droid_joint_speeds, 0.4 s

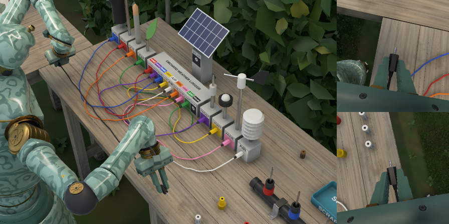R joints 141 81 -121 118 -157 133 -116, 435 -500 960, 5 -47 -88, -99 -14 1, 15. L joints 137 42 -116 139 -118 129 -41, 340 269 958, -7 53 -85, 99 12 0, 15. Torso joints 219. Base. Camera 50 -1405 2279, 30 64 -71, 89 -45 -3

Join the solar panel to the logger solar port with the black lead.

[0.01, -0.01, 0.00, 0.02, -0.01, 0.03, 0.00, 1.00, 0.01, 0.03, -0.01, 0.01, -0.01, -0.01, -0.01, 1.00, 0.000, 0.076, -0.234, -0.195]
